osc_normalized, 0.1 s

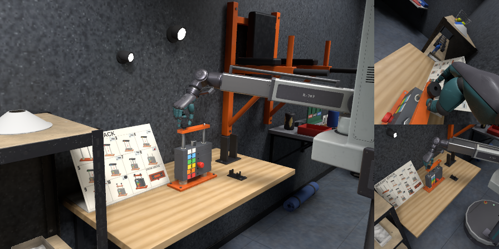R 570 501 294, 0 1 -100, -6 100 1, 25, tips 15 17 122, 15 78 123, 7 36 87, -8 31 78, -18 32 70. Base. Camera -500 1325 586, 77 -60 -21, -61 -79 2

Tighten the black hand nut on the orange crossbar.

[0.036, -0.045, 0.000, 0.000, 0.000, 0.000, 0.48, 0.000, 0.000, 0.000, 0.000, 0.000, 0.000, 0.000, 0.000, 0.000, 0.000, 0.000, 0.000, 0.000, 0.000, 0.000, 0.000, 0.000, 0.000]
